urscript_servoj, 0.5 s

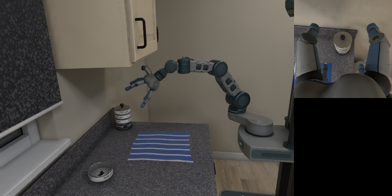R joints 48 -77 29 61 23 37 134, 777 78 220, 79 8 -61, -35 -75 -56, 160, tips 0 -93 157, 93 0 157, 0 93 158, -93 0 157. Torso joints 533. Base. Camera 415 1273 572, 23 -93 -29, -97 -23 -6
servoj([0.8444, -1.3360, 0.5047, 1.0667, 0.3940, 0.6501, 2.3469])
rq_move(0)
set_thumb([0.000, -0.093, 0.157])
set_index([0.093, 0.000, 0.157])
set_middle([0.000, 0.093, 0.158])
set_ring([-0.093, 0.000, 0.157])
set_torso([0.533])
set_base([0.000, 0.000, 0.0000])

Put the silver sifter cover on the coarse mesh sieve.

servoj([0.8829, -1.3966, 0.4549, 1.1293, 0.4123, 0.6481, 2.3539])
set_index([0.094, 0.000, 0.157])
set_ring([-0.093, 0.000, 0.158])
